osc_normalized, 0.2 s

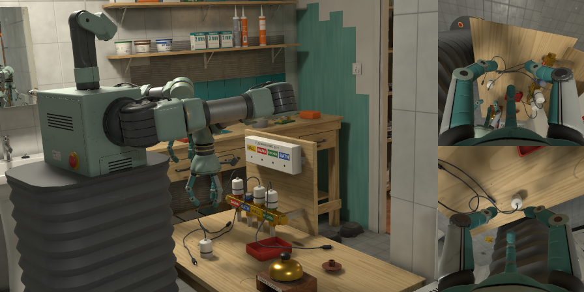R 341 -97 176, 1 0 -100, -91 -42 0, 54, tips 0 -35 147, 30 17 147, -30 18 147. L 443 128 261, 0 0 -100, 87 49 0, 54, tips 0 35 146, 30 -17 147, -31 -18 146. Base. Camera -637 -1254 662, 65 73 -20, 74 -67 -6

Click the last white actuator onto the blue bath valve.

[-0.059, -0.002, -0.197, 0.007, 0.005, 0.226, 0.24, 0.000, 0.000, 0.000, 0.000, 0.000, 0.000, 0.000, 0.000, 0.000, 0.000, 0.000, 0.000, 0.000, 0.000, 0.000, 0.24, 0.000, 0.000, 0.000, 0.000, 0.000, 0.000, 0.000, 0.000, 0.000, 0.000, 0.000, 0.000]
